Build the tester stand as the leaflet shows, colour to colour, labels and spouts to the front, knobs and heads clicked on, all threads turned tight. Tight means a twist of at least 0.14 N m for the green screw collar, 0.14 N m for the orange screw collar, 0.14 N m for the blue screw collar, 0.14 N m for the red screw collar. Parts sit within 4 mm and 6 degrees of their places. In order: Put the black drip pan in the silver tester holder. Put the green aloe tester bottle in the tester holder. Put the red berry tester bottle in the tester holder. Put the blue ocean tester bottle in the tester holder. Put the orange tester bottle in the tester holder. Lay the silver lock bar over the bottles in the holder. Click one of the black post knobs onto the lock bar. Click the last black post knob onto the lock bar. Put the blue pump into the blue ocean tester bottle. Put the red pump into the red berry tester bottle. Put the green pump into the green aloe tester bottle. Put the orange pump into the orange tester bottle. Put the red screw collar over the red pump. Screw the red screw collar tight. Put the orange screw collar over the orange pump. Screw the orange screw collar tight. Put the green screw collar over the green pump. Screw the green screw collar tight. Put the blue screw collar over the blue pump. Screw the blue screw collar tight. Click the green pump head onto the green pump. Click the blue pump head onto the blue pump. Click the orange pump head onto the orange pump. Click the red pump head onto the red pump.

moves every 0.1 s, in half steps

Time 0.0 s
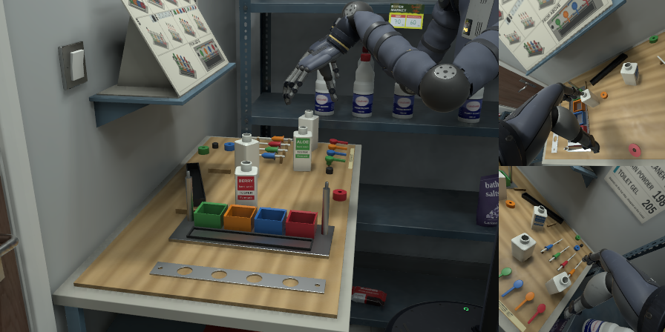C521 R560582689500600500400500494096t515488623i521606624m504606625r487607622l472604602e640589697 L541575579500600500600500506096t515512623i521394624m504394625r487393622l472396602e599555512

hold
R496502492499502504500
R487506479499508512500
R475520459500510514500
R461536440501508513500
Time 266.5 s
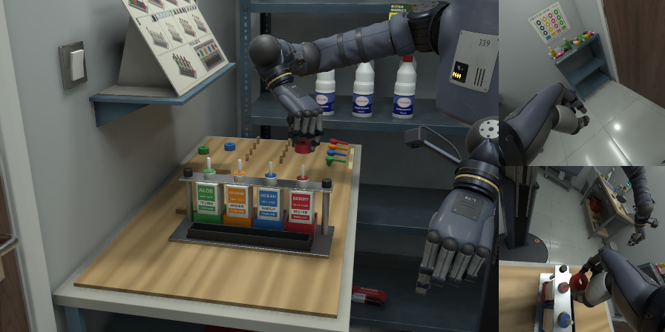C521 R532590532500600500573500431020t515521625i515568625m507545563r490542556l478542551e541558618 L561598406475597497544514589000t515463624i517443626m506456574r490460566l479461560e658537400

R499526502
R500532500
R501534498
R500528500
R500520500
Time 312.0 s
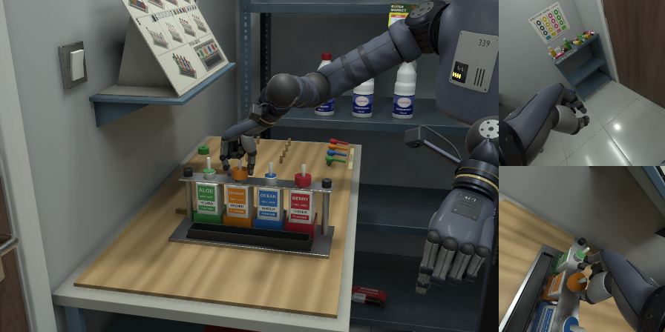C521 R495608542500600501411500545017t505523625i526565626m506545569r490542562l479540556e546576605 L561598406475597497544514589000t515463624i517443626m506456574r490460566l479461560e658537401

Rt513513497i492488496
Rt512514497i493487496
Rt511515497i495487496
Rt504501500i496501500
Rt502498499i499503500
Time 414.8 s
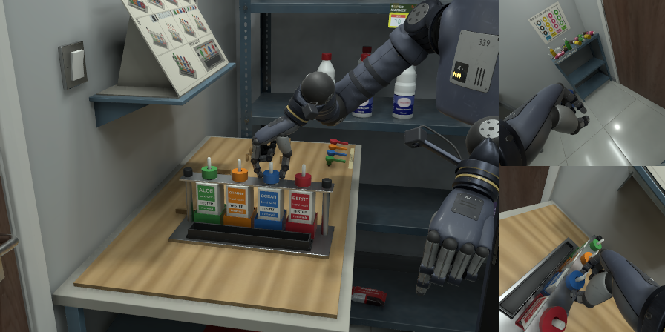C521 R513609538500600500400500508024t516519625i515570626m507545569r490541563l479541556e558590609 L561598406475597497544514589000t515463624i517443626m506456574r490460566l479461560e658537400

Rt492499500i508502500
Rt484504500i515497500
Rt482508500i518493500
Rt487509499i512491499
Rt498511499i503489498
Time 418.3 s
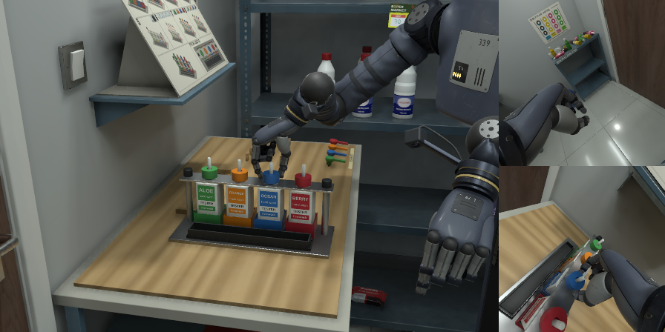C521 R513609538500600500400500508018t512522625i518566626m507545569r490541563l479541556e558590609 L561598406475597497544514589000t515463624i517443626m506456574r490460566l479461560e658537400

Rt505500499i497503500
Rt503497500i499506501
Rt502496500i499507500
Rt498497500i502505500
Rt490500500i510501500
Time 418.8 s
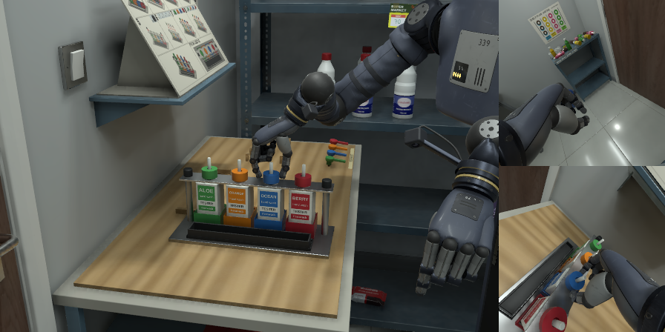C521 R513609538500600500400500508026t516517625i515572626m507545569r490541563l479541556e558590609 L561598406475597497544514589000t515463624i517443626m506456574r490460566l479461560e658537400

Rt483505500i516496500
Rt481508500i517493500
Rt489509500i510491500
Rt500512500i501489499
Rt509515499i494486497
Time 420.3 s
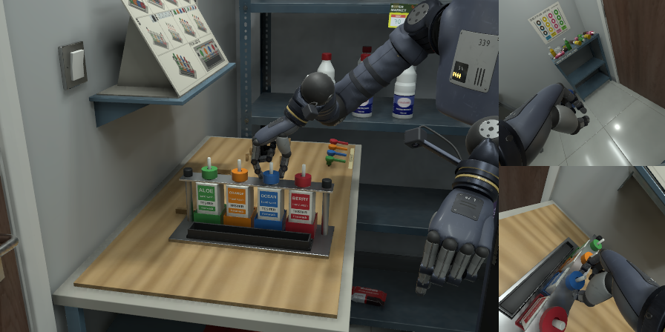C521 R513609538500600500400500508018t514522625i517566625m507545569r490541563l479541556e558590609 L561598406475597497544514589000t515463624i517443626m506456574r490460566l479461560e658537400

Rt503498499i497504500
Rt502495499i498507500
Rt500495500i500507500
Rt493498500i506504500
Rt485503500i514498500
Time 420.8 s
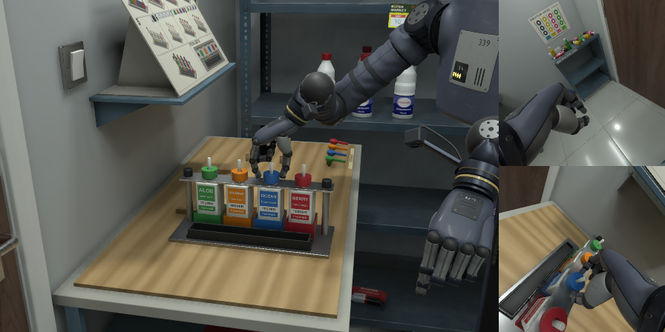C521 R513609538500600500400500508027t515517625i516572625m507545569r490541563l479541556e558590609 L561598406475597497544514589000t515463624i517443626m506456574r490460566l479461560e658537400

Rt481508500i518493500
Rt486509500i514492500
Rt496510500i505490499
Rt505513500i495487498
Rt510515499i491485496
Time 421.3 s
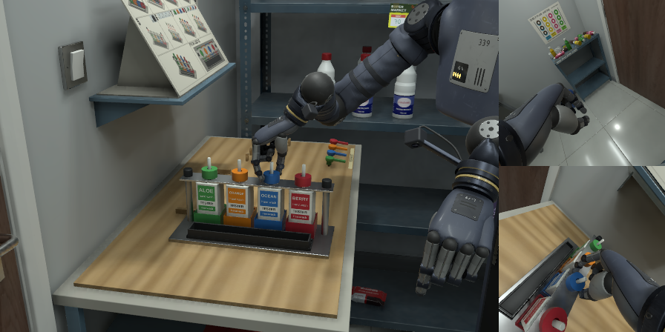C521 R513609538500600500400500508010t499528625i533562625m507545569r490541563l479541556e558590609 L561598406475597497544514589000t515463624i517443626m506456574r490460566l479461560e658537400

Rt511509500i492488497
Rt512508499i493489496
Rt512508499i492489496
Rt512508498i491489496
Rt513509498i491489496
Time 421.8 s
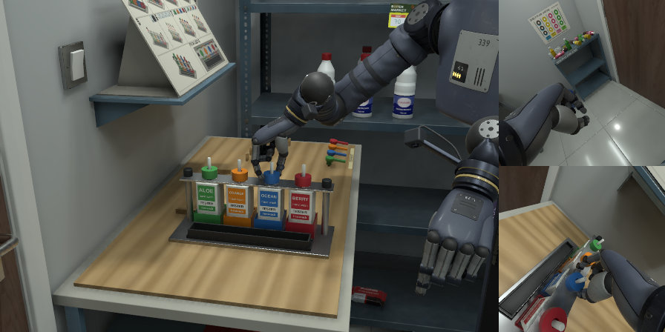C521 R513609538500600500400500508013t503526625i528564626m507545569r490541563l479541556e558590609 L561598406475597497544514589000t515463624i517443626m506456574r490460566l479461560e658537400

Rt514511497i492489495
Rt513512497i492488496
Rt512513497i494488496
hold
Rt505498499i497503500
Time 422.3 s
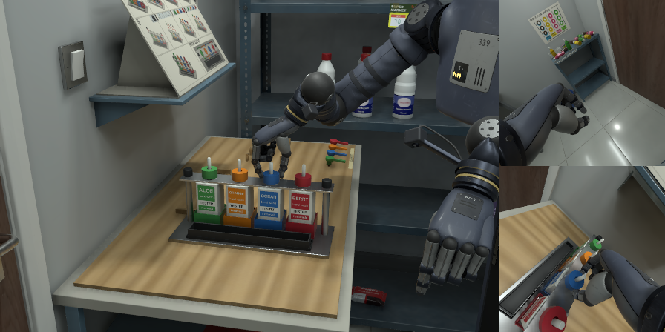C521 R513609539500600501400500508017t514523625i516565625m507545569r490541563l479541556e558590609 L561598406475597497544514589000t515463624i517443626m506456574r490460566l479461560e658537400

Rt503495499i498507500
Rt503495499i499508500
Rt498497500i504505500
Rt489500500i511500500
Rt482505500i517495500
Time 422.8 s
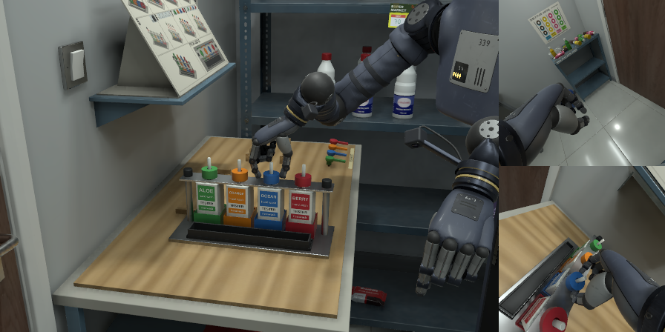C521 R513609538500600500400500508026t513517624i519572625m507545569r490541563l479541556e558590609 L561598406475597497544514589000t515463624i517443626m506456574r490460566l479461560e658537400

Rt482508500i516492500
Rt491510501i508491500
Rt502513500i499488499
Rt510515499i493486497
Rt513510500i492488497
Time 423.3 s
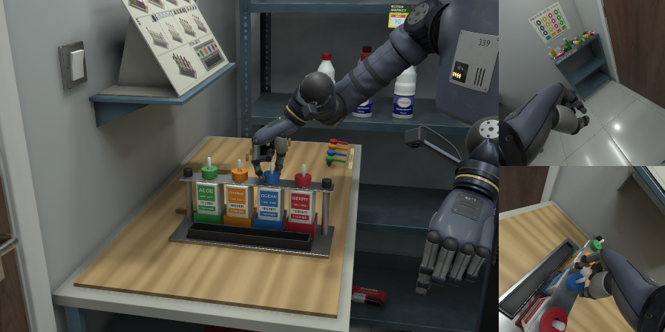C521 R513609538500600500400500508009t499530625i533562626m507545569r490541563l479541556e558590609 L561598406475597497544514589000t515463624i517443626m506456574r490460566l479461560e658537400

hold
Rt511507499i492489496
Rt511508498i492489495
Rt512509497i491489495
Rt513509497i491489495
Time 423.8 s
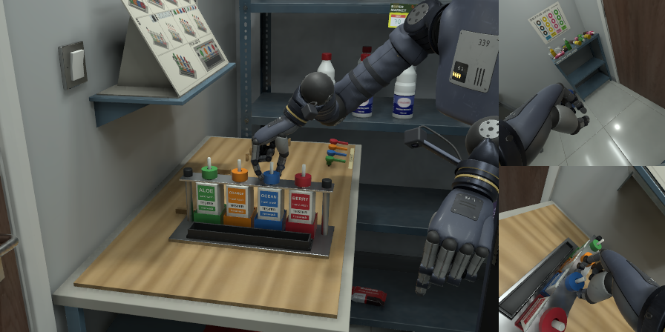C521 R513609538500600500400500508013t505526625i527564625m507545569r490541563l479541556e558590609 L561598406475597497544514589000t515463624i517443626m506456574r490460566l479461560e658537400

Rt513511497i492489496
Rt513513497i494488497
Ri496488497
Rt505499500i496502501
R498500499t503497500i497505500
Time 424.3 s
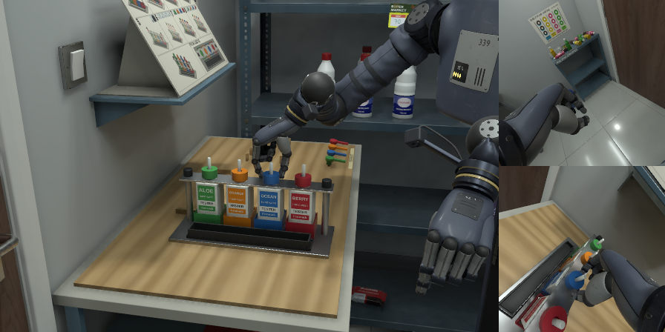C521 R514609538500600500400500508019t515522625i516566626m507545569r490541563l479541556e558590609 L561598406475597497544514589000t515463624i517443626m506456574r490460566l479461560e658537400

Rt503495500i499507500
Rt500497500i501506500
Rt492499500i508502500
Rt484504500i515497500
Rt481508500i518493500
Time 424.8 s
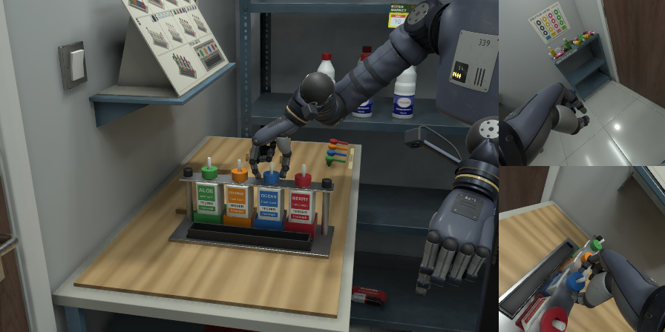C521 R513609538500600500400500508026t509518625i522572626m507545569r490541563l479541556e558590609 L561598406475597497544514589000t515463624i517443626m506456574r490460566l479461560e658537400

Rt487509499i512492499
Rt498511500i503489499
Rt507514499i494486497
Rt511515499i492485496
Rt511509500i492489497
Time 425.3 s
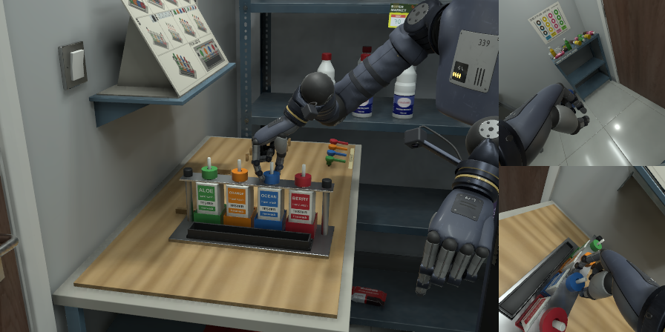C521 R513609538500600500400500508008t499530625i532562625m507545569r490541563l479541556e558590609 L561598406475597497544514589000t515463624i517443626m506456574r490460566l479461560e658537400

Rt512507500
Rt512506499i491489496
Rt513507498i492489495
Rt513508497i491489495
Rt515509498i492489496
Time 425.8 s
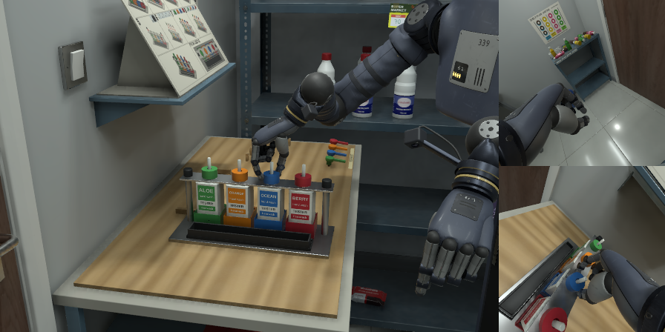C521 R513609538500600500400500507013t503527624i526564625m507545569r490541563l479541556e558590609 L561598406475597497544514589000t515463624i517443626m506456574r490460566l479461560e658537400

Rt515510497i492489496
Rt515511498i493488497
hold
Rt508508499i499492498
R500498493498500499500t506499500i499501499
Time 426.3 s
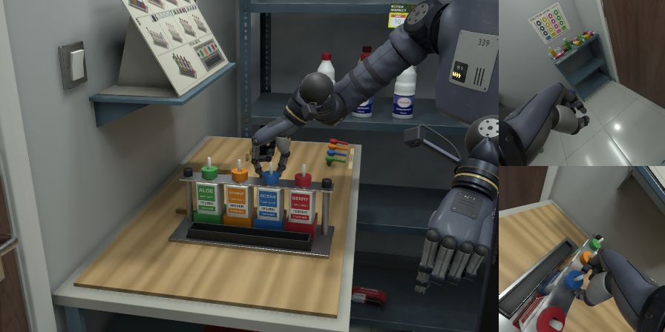C521 R513609539500600501400500508012t510527624i516563625m507545569r490541563l479541556e558590610 L561598406475597497544514589000t515463624i517443626m506456574r490460566l479461560e658537400

R501498491t506491501i499509501
Rt506490501i499509501
hold
hold
Rt500499500i501501500
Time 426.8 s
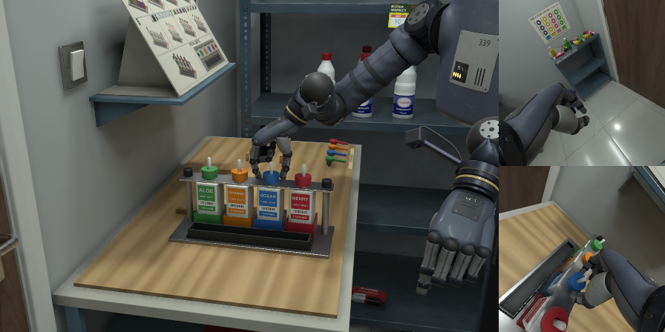C521 R513609538500600500400500507027t516517625i515572626m507545569r490541563l479541556e558590609 L561598406475597497544514589000t515463624i517443626m506456574r490460566l479461560e658537400

Ri500499500
Rt500501500i500501500m500499502r500500501l500499501
Rt500502500i500502500m500499504r500500502l500499503
Rr500499503l500499503
R500500500500496500500t499500500i500503500m500500503r500500502
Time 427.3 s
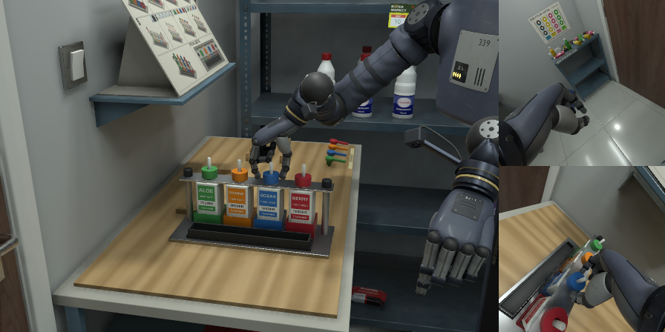C521 R513609538500600500400500508026t516518625i515574626m507544573r490540564l479540559e558590609 L561598406475597497544514589000t515463624i517443626m506456574r490460566l479461560e658537400

R500500500500486500500r500500502
R499500502500474500500r500500501
R500500500500462500500e498482539
R500498500500454500500
R498498499500450500500
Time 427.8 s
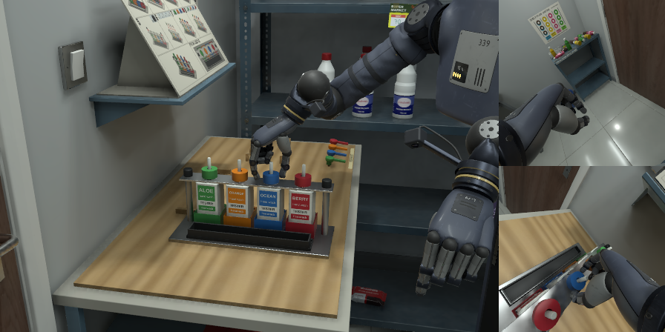C521 R513609538500600501402501480028t515517625i515576626m507544574r490540566l479539559e558587617 L561598406475597497544514589000t515463624i517443626m506456574r490460566l479461560e658537400

R498500499498452499500
R500500500498462499500
R500500500499472502500
R500500500499486502500
hold
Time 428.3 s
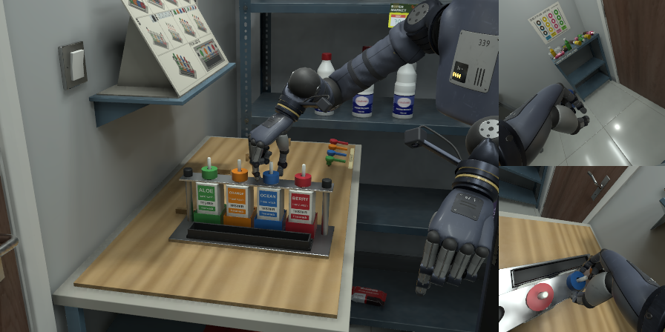C521 R513609538500600501413500450028t515517625i515576626m507544574r490540566l479539559e558583624 L561598406475597497544514589000t515463624i517443626m506456574r490460566l479461560e658537400

hold
Rt500503500i500497500
Rt500506500i500494500
Ri500493500
Rt500506500i500493500
Rt500501499i500493499
Rt500503499i500496499
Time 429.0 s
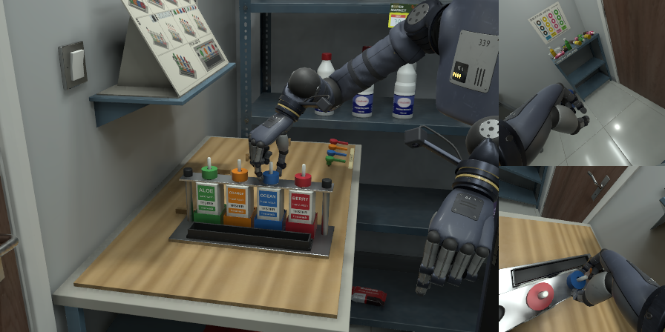C521 R513609538500600500413500450020t515521625i515569626m507544574r490540566l479539559e558583624 L561598406475597497544514589000t515463624i517443626m506456574r490460566l479461560e658537400

Rt501512497i501488497m500500498r500500498l500500499
Rt502522494i503481494m500500497r500500497l500500497
R500498500t502526493i503477492l501500497
Rm500500497r500500497
Rm500500497r500500497l501501498
Rm500500497l501500498
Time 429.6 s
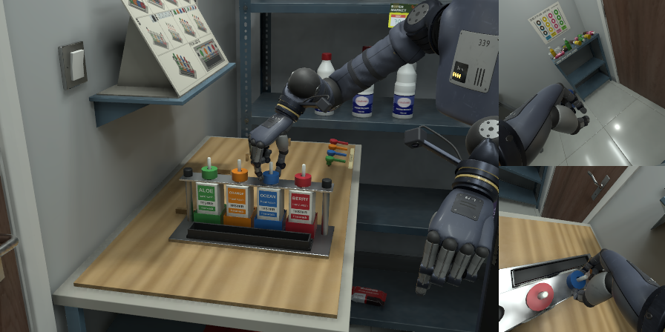C521 R513609538500600500413500450017t515523624i515567625m507544569r490540562l479540556e558583624 L561598406475597497544514589000t515463624i517443626m506456574r490460566l479461560e658537400

Rm500500497r500500497l500500498
R500498500500508500500m500500497l500500498
R502498501500522500500
R502498501500532500500m500500497r500501497l500501498
R502498501500538500500
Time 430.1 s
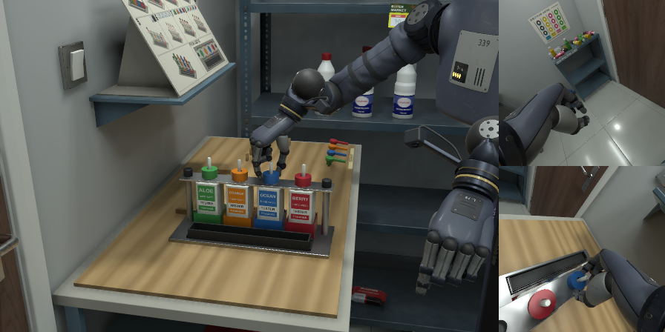C521 R513609538500600500406500466017t510524624i515567625m507544565r490540558l479540553e558585621 L561598406475597497544514589000t515463624i517443626m506456574r490460566l479461560e658537400

R501498503500540500500t507523494i504478493m500500497l500501498
R501498503500540500500
R501498503503538499500t510523494m500501499r500501499l500501499
R502498501503534499500
R502498501500528500500t512524494
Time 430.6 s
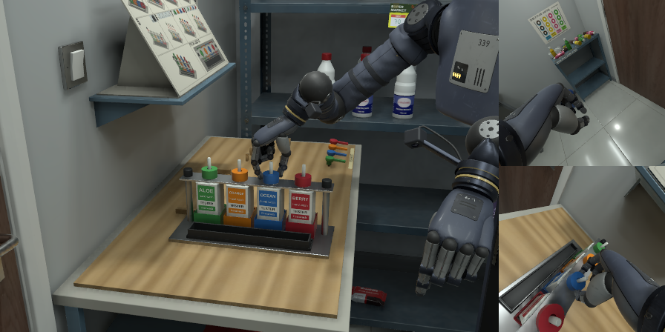C521 R513609538500600500400500500017t509524624i517567625m507545563r490542556l478542551e558589612 L561598406475597497544514589000t515463624i517443626m506456574r490460566l479461560e658537400

R502498501500522500500r499502499
Re493498488
R501498498500504500500t511524493i502479493
hold
hold
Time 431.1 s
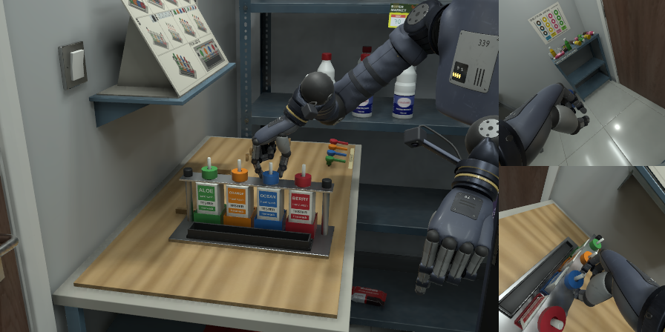C521 R513609539500600500400500508015t512525624i516564625m507545563r490543556l478542551e558589610 L561598406475597497544514589000t515463624i517443626m506456574r490460566l479461560e658537400

R501500498
hold
R499500497
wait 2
Rt505512497i500490497
Rt500501500i500499500
Rt500499500i500502500
Rt500498500i501503500
